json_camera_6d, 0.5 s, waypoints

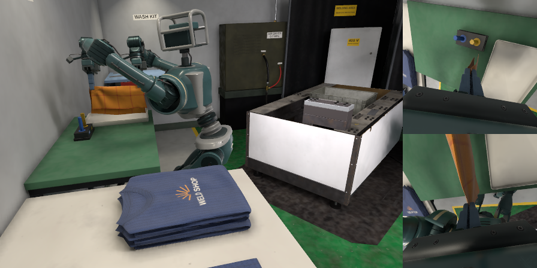R -306 -241 1329, 10 99 6, -18 -4 98, 2. L -525 -224 1291, 10 99 4, -17 -2 99, 3. Base. Camera 455, -4 -93 -36
{"right": {"position": [-0.306, -0.241, 1.329], "rotation": [-0.979, 0.110, -0.172, -0.178, -0.044, 0.983], "gripper": 0.002}, "left": {"position": [-0.525, -0.224, 1.291], "rotation": [-0.980, 0.104, -0.168, -0.171, -0.021, 0.985], "gripper": 0.003}, "base": [0.000, 0.000, 0.000]}

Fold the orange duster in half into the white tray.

{"right": {"position": [-0.306, -0.241, 1.330], "rotation": [-0.979, 0.110, -0.171, -0.177, -0.043, 0.983], "gripper": 0.000}, "left": {"position": [-0.525, -0.224, 1.292], "rotation": [-0.981, 0.103, -0.167, -0.170, -0.021, 0.985], "gripper": 0.005}, "base": [0.000, 0.000, 0.000]}
